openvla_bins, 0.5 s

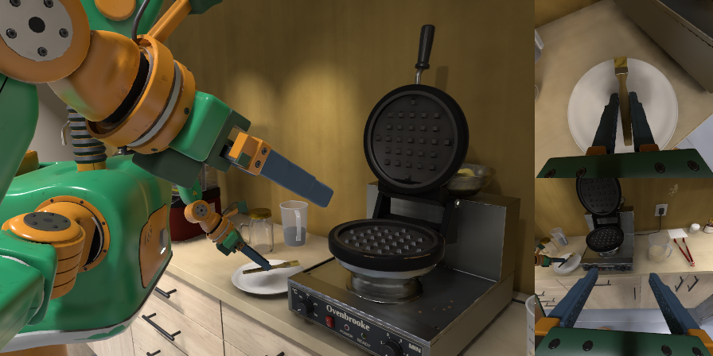R 12 0 365, 59 32 74, 68 30 -67, 80. L -6 225 1041, 72 62 30, 23 18 -95, 16. Camera 495, -5 -98 -21

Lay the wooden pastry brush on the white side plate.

128 128 127 128 128 128 255 128 150 133 128 127 128 0
